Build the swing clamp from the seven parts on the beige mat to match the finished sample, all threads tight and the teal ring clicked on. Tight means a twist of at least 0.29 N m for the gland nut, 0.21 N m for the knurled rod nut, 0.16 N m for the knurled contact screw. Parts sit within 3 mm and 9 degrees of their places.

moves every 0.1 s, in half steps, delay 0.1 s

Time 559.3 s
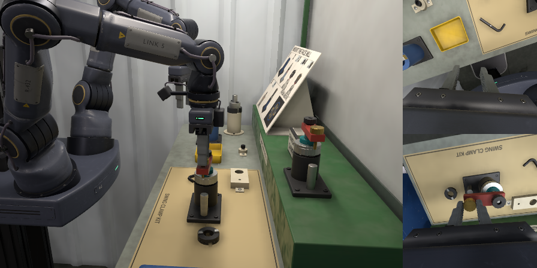C518 R502573421500600500513500599026e431494395 L487561509500600500450500413043e426479551

R498506502
hold
R498498500
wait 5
R498498502500508500500
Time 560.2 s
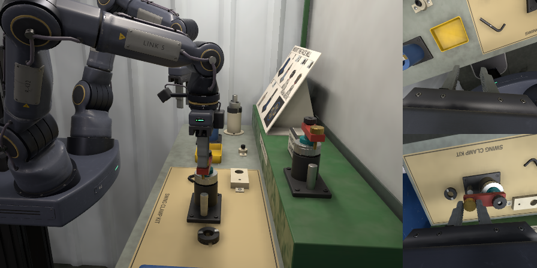C518 R502574421500600500513500599026e431494395 L487561509500600500450500413043e426479551

R498498502500546498500
R498498502500588498500
R498498502500608500500
R498498502500608500500
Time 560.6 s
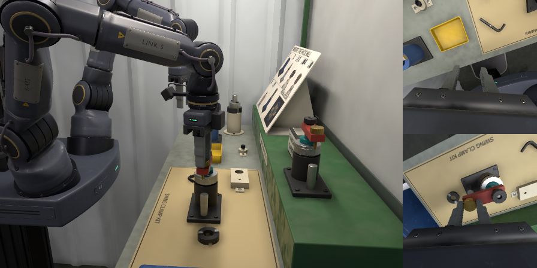C518 R502574421500600500545500589026e431493397 L487561509500600500450500413043e426479551

R498498502500610500500
R498498502500612500500
R498498502500612498500
R498498502500612498500
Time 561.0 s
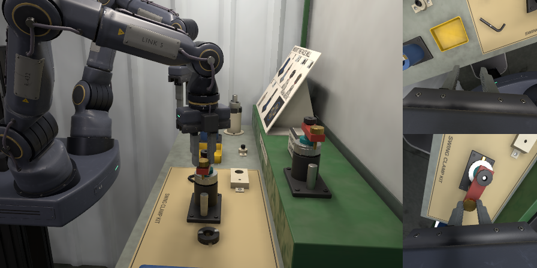C518 R502574421500600500596500529026e430491401 L487561509500600500450500413043e426479551

R500498500500610500500
R500500500500612500500
R498498502500612498500
R498498502498612500500
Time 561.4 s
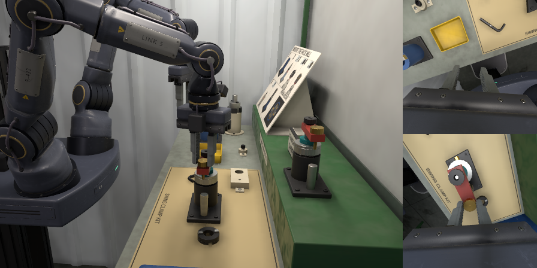C518 R502574421499600500591501459026e430489404 L487561509500600500450500413043e426479551

R498500502500610500500
R498500500500612500500
R498500502500612500500
R498500502498614500500
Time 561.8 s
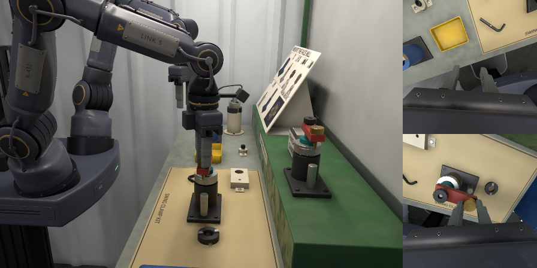C518 R502574421499600500522500402026e430487408 L487561509500600500450500413043e426479551

R498500502498610500500
R498500500500610500500
R498500500500612500500
R498500500500612500500
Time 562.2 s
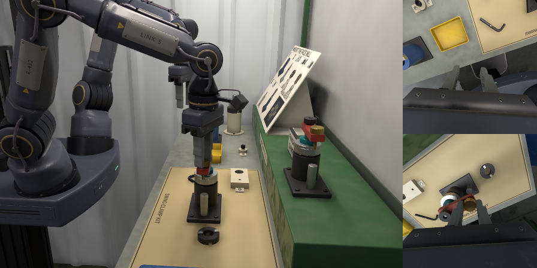C518 R502574421499600500443500418026e430486412 L487561509500600500450500413043e426479551

R498500500498614500500
R498500500498612500500e501496512
R498500500500610500500
R498500500500610500500
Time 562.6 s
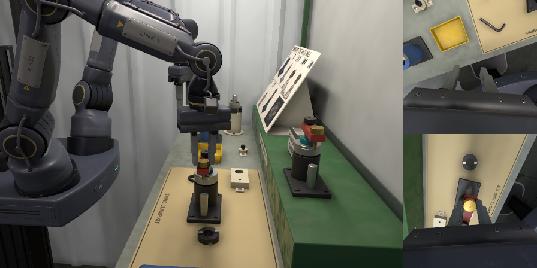C518 R502574421499600500401499487026e430485415 L487561509500600500450500413043e426479551

R498500502498612500500
R498500500498614500500
R498500500500610500500
R498500500500604498515
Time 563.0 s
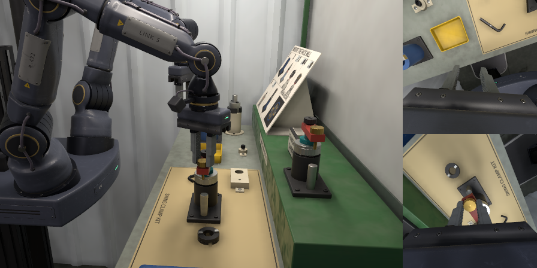C518 R502574421500600500422500563026e430484419 L487561509500600500450500413043e426479551

R498500502500566500511
hold
hold
R498498500
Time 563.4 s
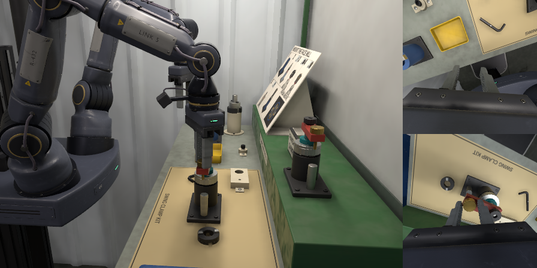C518 R502574422500600501463499593038e431483423 L487561509500600500450500413043e426479551

hold
hold
hold
hold
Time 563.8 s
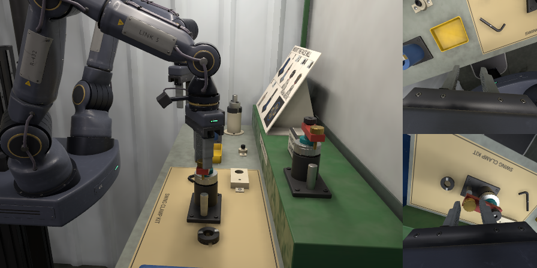C518 R502574422500600500462499593037e430483422 L487561509500600500450500413043e426479551

hold
R498498500500454498500
R498498500500410498500
R498498500500392500500
R498500500500390500500
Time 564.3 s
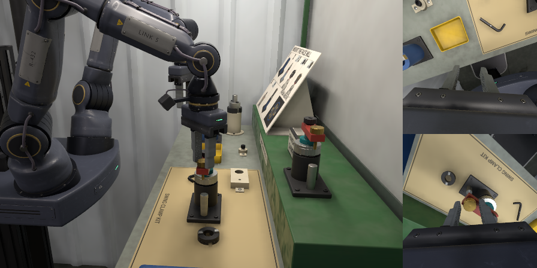C518 R502574422500600501442500582037e430483420 L487561509500600500450500413043e426479551

R498500500500386500500
R498498502500386500500
R498498502500388500500
R498498500500388500500
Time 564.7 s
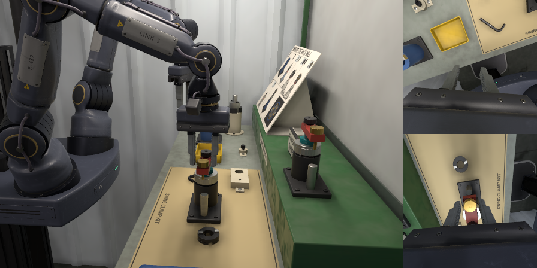C518 R502574421500600500400500504037e430484416 L487561509500600500450500413043e426479551

R498498500500388500500
R498498500500388500500
R498500502500390500500
R498500500500388500500
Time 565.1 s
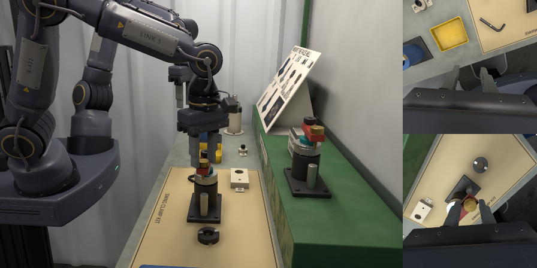C518 R502574421499600500429500430037e430485412 L487561509500600500450500413043e426479551

R498498500500390500500
R498498500500388500500
R498498502500390500500
R498498502500388500500
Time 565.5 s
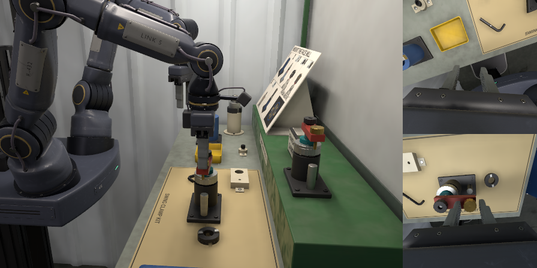C518 R502574421499600500503500400037e430487409 L487561509500600500450500413043e426479551

R498498500500390500500
R498500500500388500500
R498500500500388500500e503512476
R498500502500390500500
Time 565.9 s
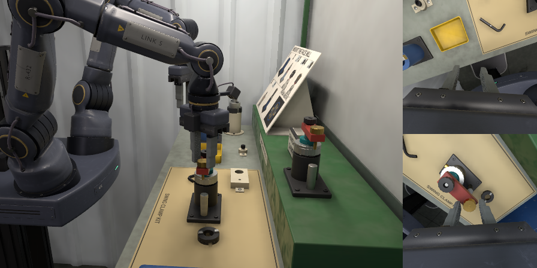C518 R502574421500600500576500435037e430488405 L487561509500600500450500413043e426479551

R498498500500388500500
R498498502500388500500
R498498502500390500500
R498498500500390500500
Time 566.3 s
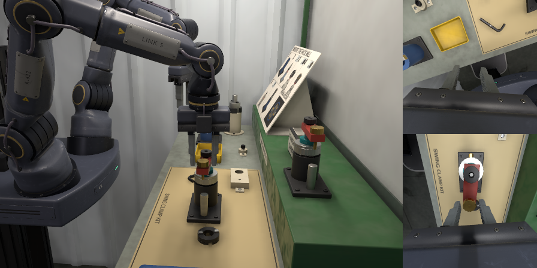C518 R502574421500600500600500501037e431490401 L487561509500600500450500413043e426479551

R498498500500390500500
R498500500500388500500
R498500502500388500500
R498498502500398500500
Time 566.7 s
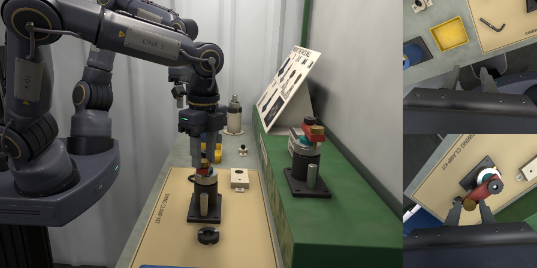C518 R502574421500600500567500574037e431493397 L487561509500600500450500413043e426479551

R498498502500434500500
R498498500500474498500
hold
R498498502500500500463
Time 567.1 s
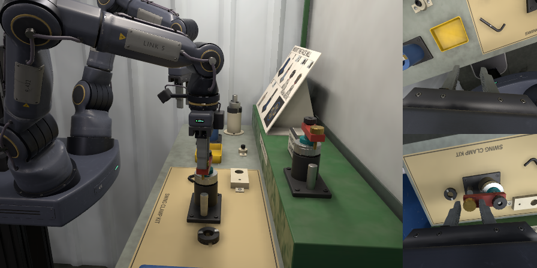C518 R502574421500600500513500599037e431494395 L487561509500600500450500413043e426479551

hold
hold
hold
hold
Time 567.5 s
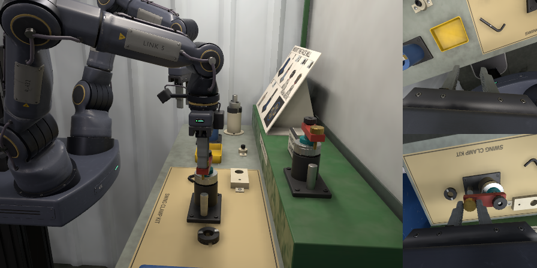C518 R502574421500600500513500599026e431494395 L487561509500600500450500413043e426479551

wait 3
R498498500500546500500
R498498500500592500500
R498498502500612500500
R498498502500612500500
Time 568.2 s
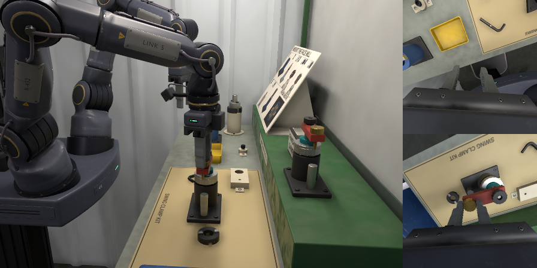C518 R502574421500600500544500590026e431493397 L487561509500600500450500413043e426479551

R498498502500612500500
R498498502498612498500
R498498502498610498500
R498500502500612500500
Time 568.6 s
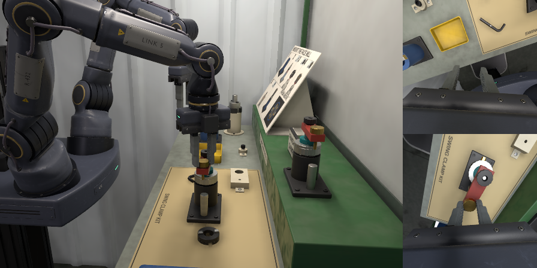C518 R502574421500600499596500529026e430490401 L487561509500600500450500413043e426479551

R500500500500612500500
R500500502500612500500
R498500502500614498500
R498500502500614498500e499496510
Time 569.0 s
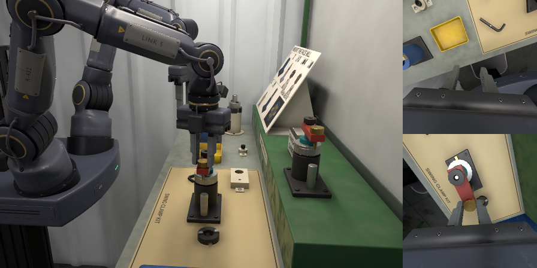C518 R502574421499600499586500450026e431489405 L487561509500600500450500413043e426479551

R498500502500612500500
R498500502500610500500
R498500502500610500500
R498500500500612500500
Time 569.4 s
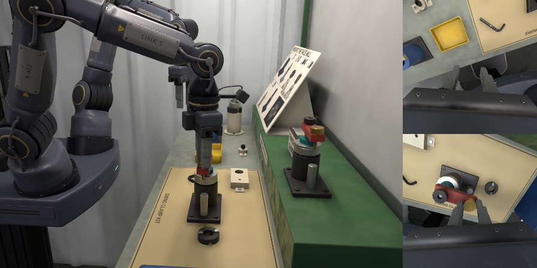C518 R502574421499600500521500402026e430487407 L487561509500600500450500413043e426479551

R498500500500610500500
R498500502498610500500
R498500500498612500500
R498500500500612500500
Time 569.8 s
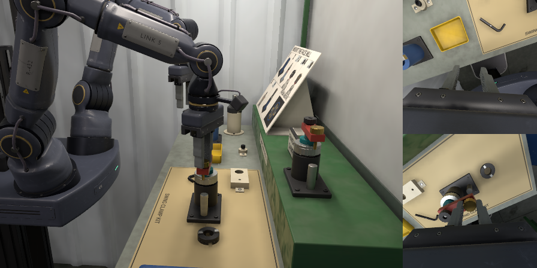C518 R502574422499600500443500418026e430486411 L487561509500600500450500413043e426479551

R498500500500612500500
R498500500498612500500
R498500500498612500500
R498500500500612500500
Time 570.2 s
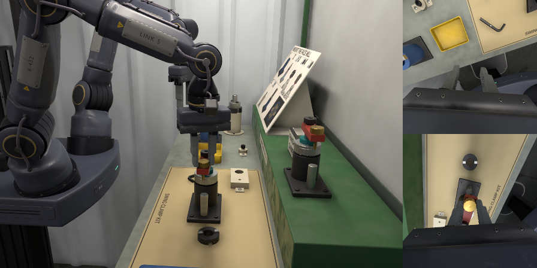C518 R502574422500600500401500486026e430485415 L487561509500600500450500413043e426479551

R498500500500612500500
R498500500500610500500
R498500500500612500500
R498500500500606500515
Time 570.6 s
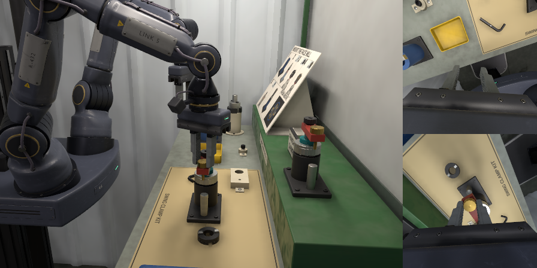C518 R502574421500600501422499563026e430484420 L487561509500600500450500413043e426479551

R498500502498568500511
hold
R498498500
hold
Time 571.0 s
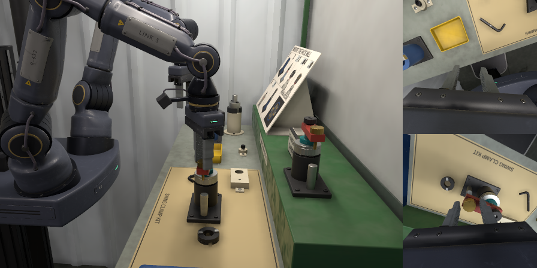C518 R502575422500600500463500593037e431483423 L487561509500600500450500413043e426479551

hold
hold
R498498502500454500500
R498498502500410500500
R498498500502390500500
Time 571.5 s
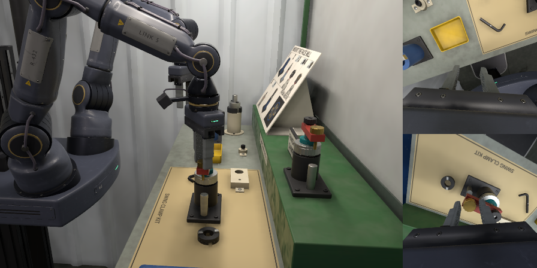C518 R502574421500600500459500591037e430483423 L487561509500600500450500413043e426479551

R498498500502390500500
R498498500500388500500
R498500500500390500500
R498500500500386500500
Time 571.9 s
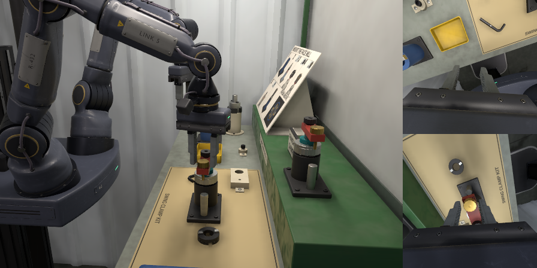C518 R502574422500600500403500525037e430484418 L487561509500600500450500413043e426479551

R498498500500388500500e501508474
R498498500500388500500
R498498500500390500500
R498498502500390500500
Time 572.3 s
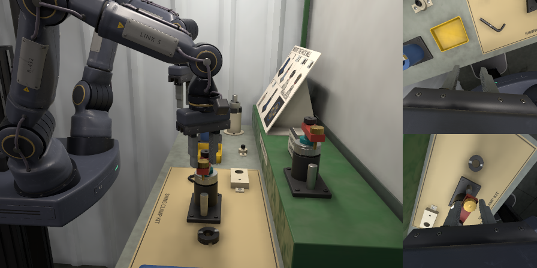C518 R502575421499600500417500445037e430485413 L487561509500600500450500413043e426479551

R498498502500390500500
R498500500500390500500
R498500500500386500500
R498498500500388500500
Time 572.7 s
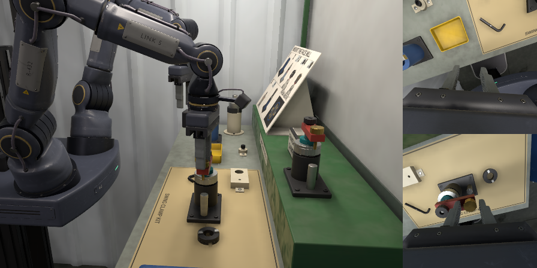C518 R502574421500600500483500401037e430487409 L487561509500600500450500413043e426479551

R498498502500390500500
R498498502500390500500
R498500502500388500500
R498500500500390500500
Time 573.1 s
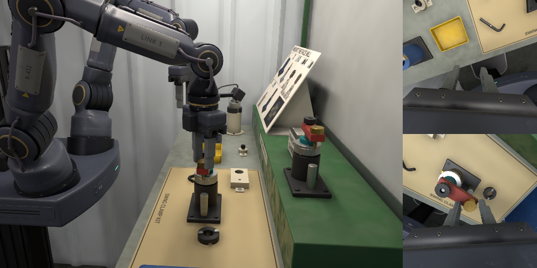C518 R502574422500600500561500421037e430488406 L487561509500600500450500413043e426479551

R498500500500388500500
R498498500498388500500
R498498502500390500500
R498498502500390500500
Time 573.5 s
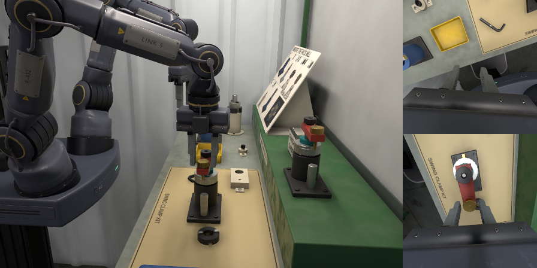C518 R502575421500600499600500491037e431490402 L487561509500600500450500413043e426479551

R498498500500386500500
R498498500500388500500e503514476
R498498502500388500500
R498500500500388500500
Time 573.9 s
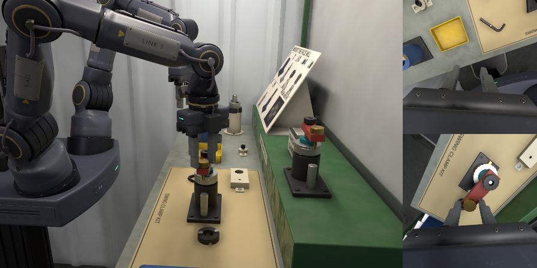C518 R502574421500600500581500558037e431492398 L487561509500600500450500413043e426479551

R498500502500396500500
R498498502500436500500
R498498500500474500500
hold
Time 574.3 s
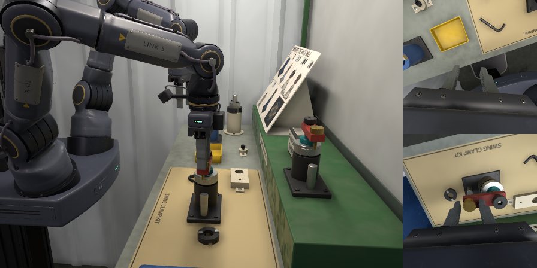C518 R502575421500600500516500599037e431494395 L487561509500600500450500413043e426479551

R498498502500500500463
hold
hold
hold
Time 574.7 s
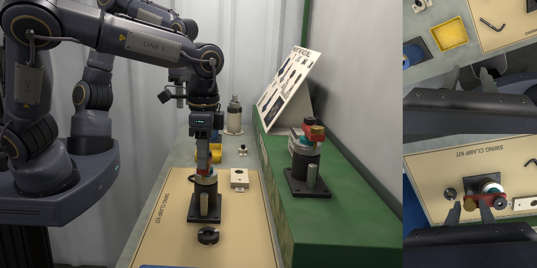C518 R502574421500600500513500599037e431494395 L487561509500600500450500413043e426479551

hold
hold
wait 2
R498500500500546498500
R498500500500592498500
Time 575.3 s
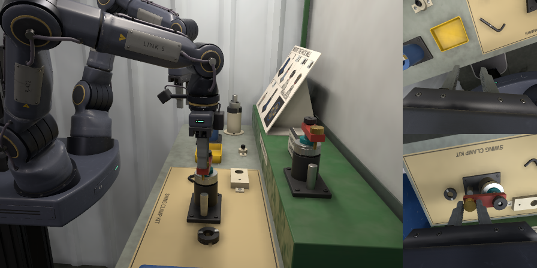C518 R502574421500600500517500599026e431494395 L487561509500600500450500413043e426479551

R498500502500610500500
R498500502500610500500
R498500502500610500500
R498500500500612500500
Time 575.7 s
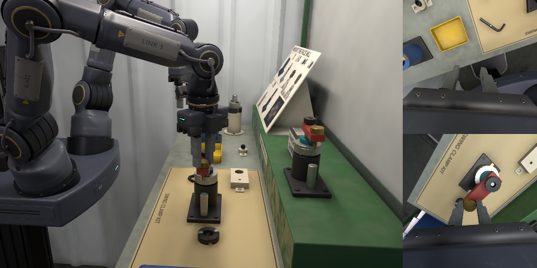C518 R502575421500600500582500557026e431492398 L487561509500600500450500413043e426479551

R498500500500614500500
R498500500498612500500
R498500502498614500500
R498500502500610500500
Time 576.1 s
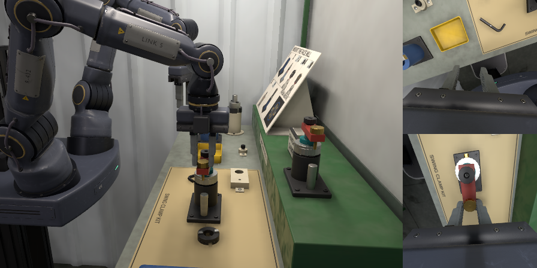C518 R502575421500600499597500477026e431490402 L487561509500600500450500413043e426479551

R498500500500612498500
R498500500500610500500
R498500502500610500500
R498500502498610500500
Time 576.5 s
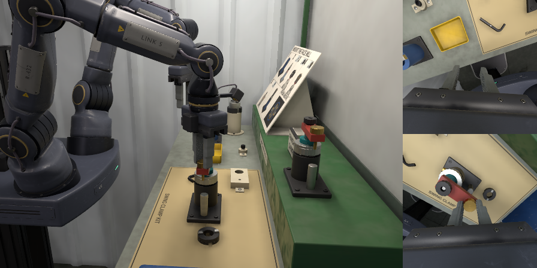C518 R502575421499600500550500414026e430488406 L487561509500600500450500413043e426479551

R498500502498614500500
R498500500500612500500
R498500500500610498500e501496510
R498500500498612498500
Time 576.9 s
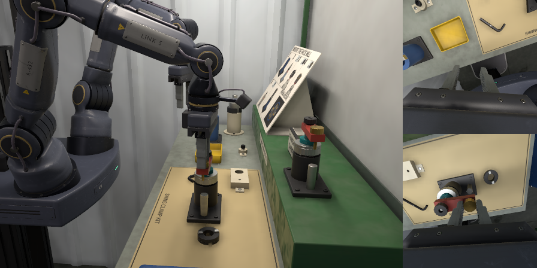C518 R502575421499600500470500404026e430486410 L487561509500600500450500413043e426479551

R498500502498612500500
R498500502500614500500
R498500500500610500500
R498500500500610500500
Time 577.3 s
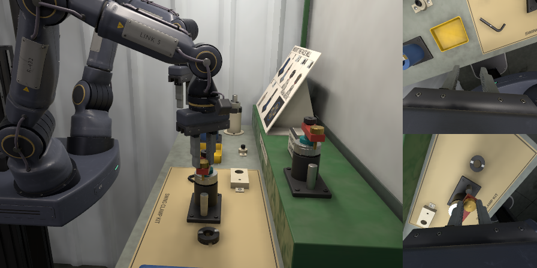C518 R502575421500600500410500457026e430485413 L487561509500600500450500413043e426479551

R500500502500612500500
R500500502500610500500
R498500502500612500500
R498500502500610500500
